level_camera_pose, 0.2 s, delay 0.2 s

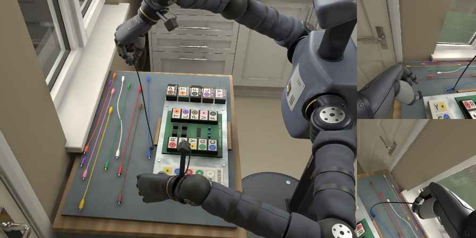R -132 579 806, -4 99 11, -94 0 -35, 0, tips 15 42 124, 17 52 125, 7 45 65, -10 42 58, -22 41 52. L -72 810 561, -6 75 66, 100 0 9, 10, tips 15 -29 124, 15 -64 125, 7 -44 75, -10 -40 66, -22 -39 60. Base. Camera 977, 0 71 70, 100 -1 0
R467645451496599511406500465000t500500500i500500500m500500500r500500500l500500500 L482702390494575566600500509010t500500500i500500500m500500500r500500500l500500500 B500500500

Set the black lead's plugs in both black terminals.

R467657469497598518403501476000t501505498i501494498m500500499 Ll501500499
